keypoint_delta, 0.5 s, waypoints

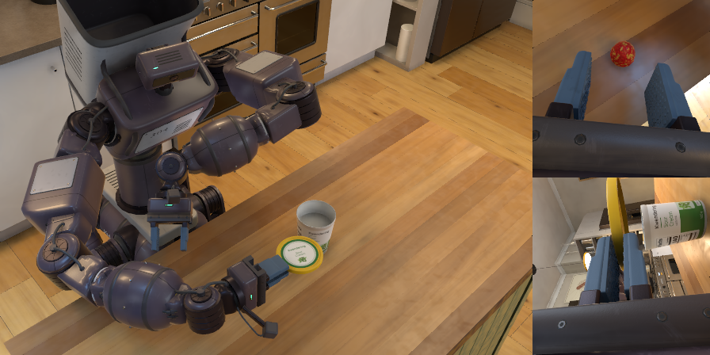R 43 878 737, 80 0 60, 0 100 0, 9. L -195 947 852, 2 60 -80, -100 0 -2, 51. Camera 1959, 1 66 75, 100 -2 0

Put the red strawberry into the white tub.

R499499500501505500501496500 L499500478499501499499501499
